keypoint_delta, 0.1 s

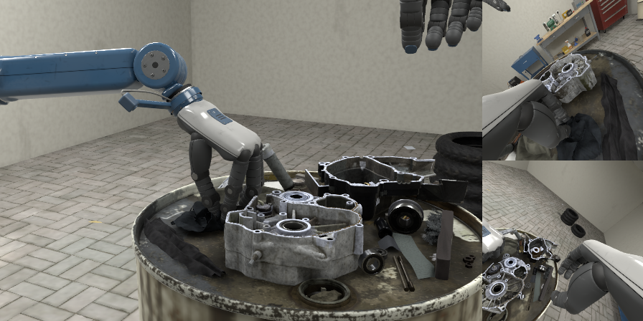R 217 32 696, 0 100 0, 46 0 89, 42, tips 21 35 177, 30 99 178, 6 98 178, -18 99 173, -39 103 155. L -23 341 886, 4 100 -3, -91 5 41, 0, tips 19 -49 176, 29 -69 177, 6 -68 177, -18 -70 173, -39 -73 155. Camera 366, 0 27 96, 100 0 0

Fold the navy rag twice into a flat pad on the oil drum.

R500500500502500504498500496t500500500i500500499r500500500l500500500 L496501502506501499506500499t503490497i499501500m500498500r500495500l500497501
